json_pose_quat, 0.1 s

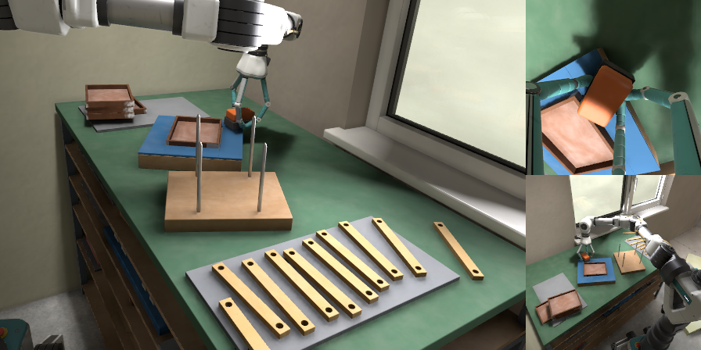R 380 -671 858, 6 11 -99, -90 -42 -10, 37, tips 0 -40 198, 6 17 194, -6 17 194. Base. Camera -809 -496 1290, 88 -18 -44, -16 -98 8
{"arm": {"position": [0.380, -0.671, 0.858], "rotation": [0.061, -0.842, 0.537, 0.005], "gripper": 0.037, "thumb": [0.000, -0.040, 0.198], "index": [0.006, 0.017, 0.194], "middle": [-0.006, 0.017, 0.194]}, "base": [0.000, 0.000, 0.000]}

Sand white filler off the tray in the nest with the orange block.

{"arm": {"position": [0.394, -0.666, 0.859], "rotation": [0.061, -0.842, 0.535, 0.006], "gripper": 0.023, "thumb": [0.000, -0.005, 0.190], "index": [-0.005, -0.004, 0.187], "middle": [0.004, -0.003, 0.187]}, "base": [0.000, 0.000, -0.001]}
